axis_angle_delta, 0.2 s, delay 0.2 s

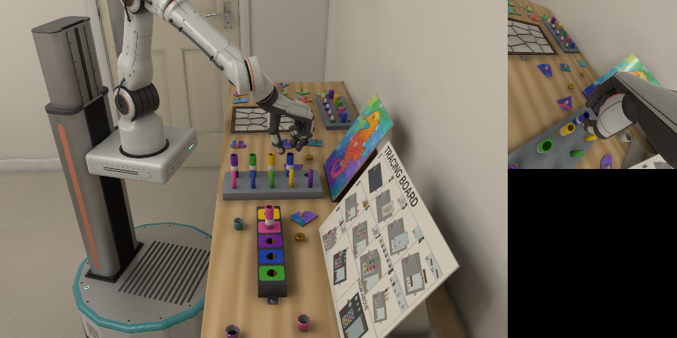R 588 -67 130, 3 3 -100, 68 73 5, 29, tips 22 41 176, 34 91 178, 9 92 178, -14 57 94, -31 56 84. Base. Camera 833 -1225 766, -25 82 -52, 96 28 -2

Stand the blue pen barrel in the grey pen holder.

position: 0.0 -0.1 -2.1; thumb: 0.0 0.0 0.0; index: 0.0 0.0 0.0; middle: 0.0 0.0 0.0; little: 0.0 0.0 0.0
base: 0.0 0.0 0.0
